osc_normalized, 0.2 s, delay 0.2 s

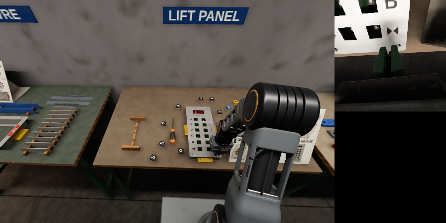R 409 -68 76, 0 0 -100, 12 -99 0, 8. Base. Camera 21 169 758, 70 3 -72, 4 -100 0

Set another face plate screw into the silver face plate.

[0.000, 0.000, 0.000, 0.000, 0.000, 0.000, 0.99, 0.000, 0.000, 0.000]
